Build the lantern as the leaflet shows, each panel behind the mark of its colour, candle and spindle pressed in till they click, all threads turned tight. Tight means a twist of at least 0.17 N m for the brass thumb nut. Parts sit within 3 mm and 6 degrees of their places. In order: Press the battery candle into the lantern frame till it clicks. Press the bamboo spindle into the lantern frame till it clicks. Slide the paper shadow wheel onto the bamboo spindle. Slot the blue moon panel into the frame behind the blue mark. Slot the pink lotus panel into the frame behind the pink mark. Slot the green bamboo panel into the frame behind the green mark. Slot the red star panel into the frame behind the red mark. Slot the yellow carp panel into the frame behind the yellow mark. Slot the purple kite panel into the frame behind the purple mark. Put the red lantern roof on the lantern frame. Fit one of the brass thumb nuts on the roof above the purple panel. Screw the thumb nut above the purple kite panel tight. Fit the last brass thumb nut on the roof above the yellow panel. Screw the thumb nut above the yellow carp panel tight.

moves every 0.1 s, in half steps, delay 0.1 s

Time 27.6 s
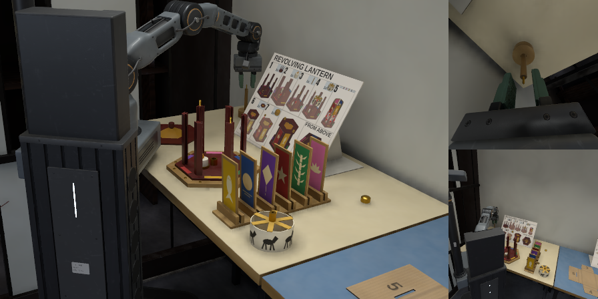C522 R520636738501600500400501491030e467565674

R500504500
hold
hold
R500498500500500500470
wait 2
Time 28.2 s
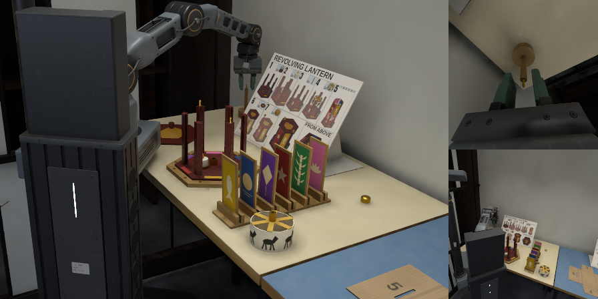C522 R520636737501600500400501491030e467565674

hold
hold
hold
hold
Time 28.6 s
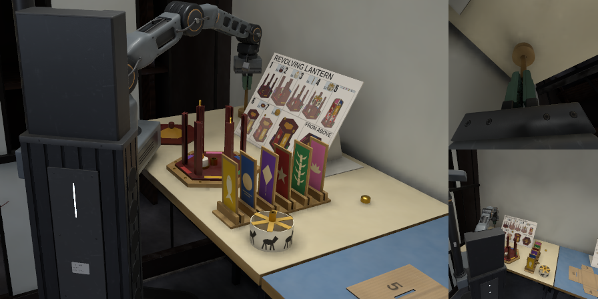C522 R520636737501600500400501491002e467565674

hold
R500496500
R500472500
R500444498
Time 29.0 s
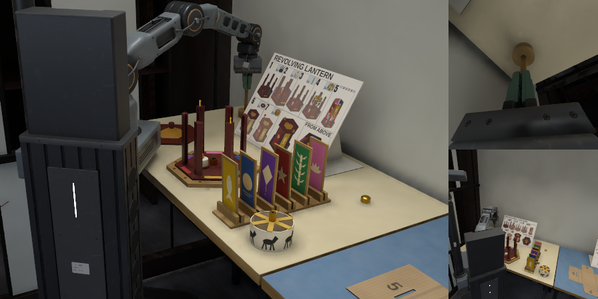C522 R520632738501600500400501491002e467564674

R493420483
R485416464
R473436438
R463466415
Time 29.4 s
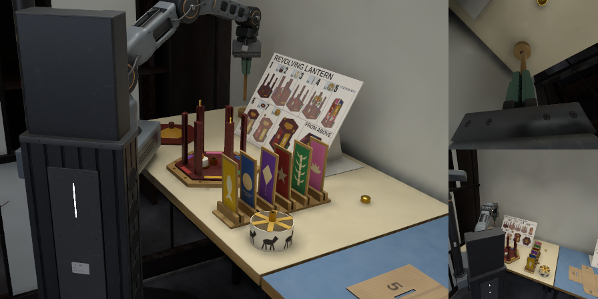C522 R516619730501600501400501491002e462549667

R459486404
R460492399
R460496399
R461496397
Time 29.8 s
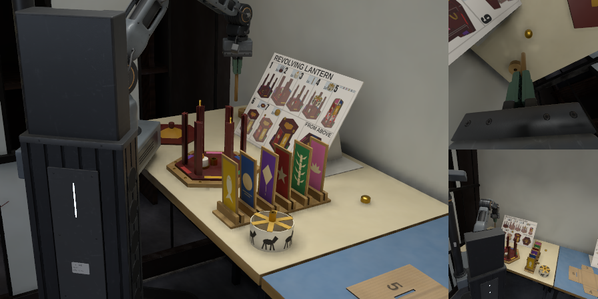C522 R507616709501600501400501491002e453532652

R465494396
R467494396
R471496395
R473496395
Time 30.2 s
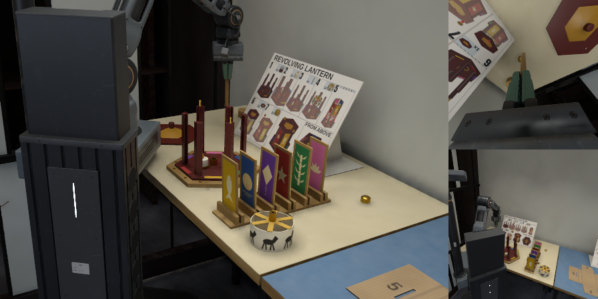C522 R500615687501600501400501491002e444522638

R478494396
R481494394
R485494393
R489496392
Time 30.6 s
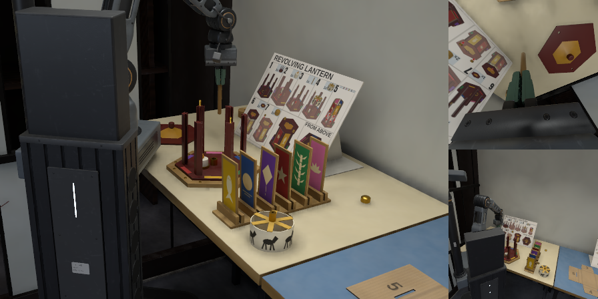C522 R495614665500600501400501491002e434518626

R493494392
R495494391
R497494391
R501494390
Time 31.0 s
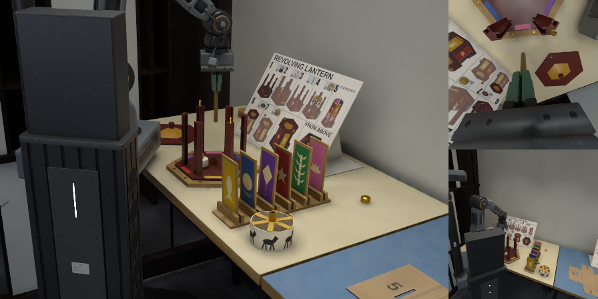C522 R492612639500600501400500491002e425516619

R503496392
R502500394
R502520406
R503544424
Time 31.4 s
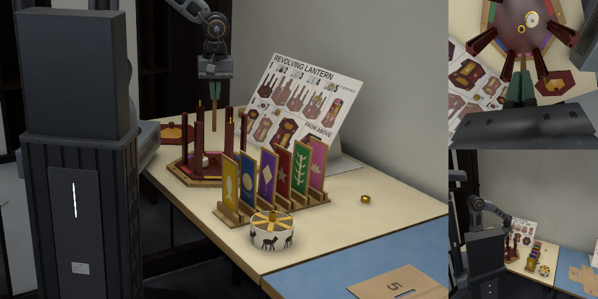C522 R492615618500600501400500491002e421516618

R504554453
R502550479
R503540493
R502530500
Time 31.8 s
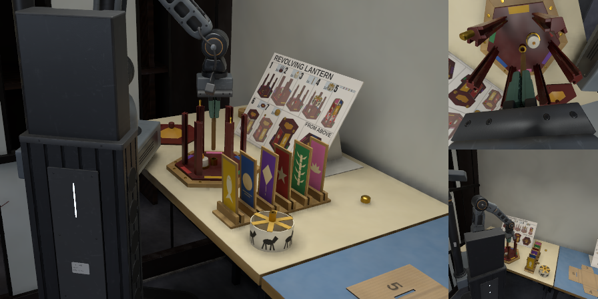C522 R492624614500600501400500491002e429517617

R500516500
R500504500
hold
hold
hold
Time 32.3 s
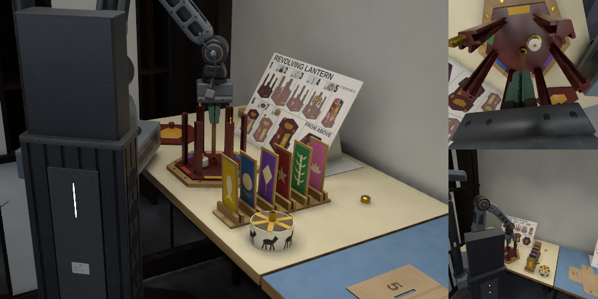C522 R492626614500600500400500491002e431517617

R502508500
R502514498
R502516498
R500512500
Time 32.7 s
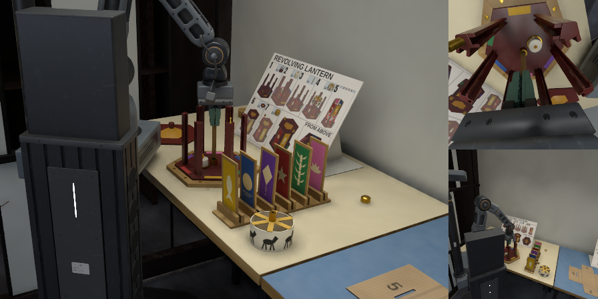C522 R492628613500600501400500491002e433517617

R500510500
R500508500
hold
R500502500
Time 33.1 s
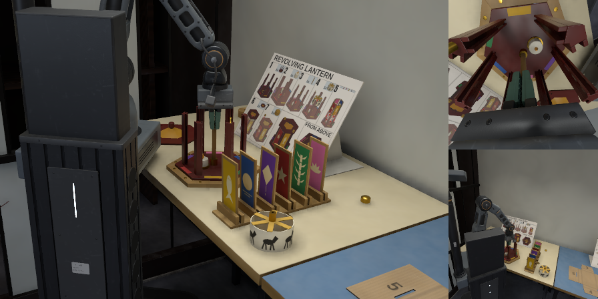C522 R492630613500600501400500491002e435517617

hold
hold
R500512500498502500500
R502522502
R502526502
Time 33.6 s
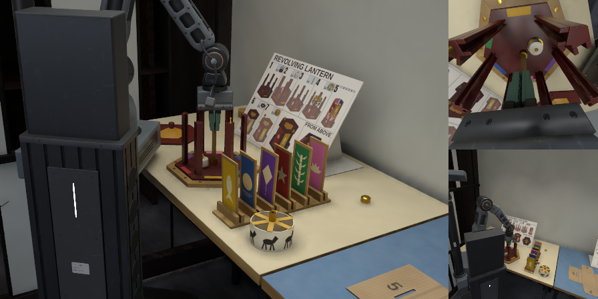C522 R492633614500600500400500491002e438518617

R500522500
R500526500
R500532500
R500532500
